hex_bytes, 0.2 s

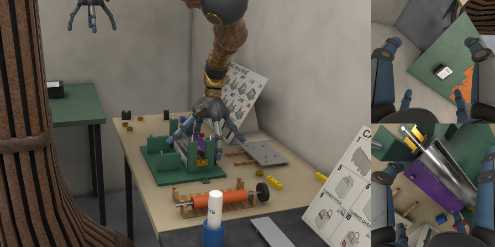R 89 545 1243, -8 100 -5, -31 2 95, 191, tips 0 -105 179, 143 0 160, 0 106 179, -143 0 160. L -468 222 1949, 0 100 0, 31 0 -95, 195, tips 0 110 179, 110 0 179, 0 -110 179, -110 0 179. Base. Camera 605, 1 35 94, 100 -2 0

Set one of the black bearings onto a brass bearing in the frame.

80B80075B8008008000588008008008008008008008008007F38007EF800800800800800800000800800800800800800800800800800800800800800800
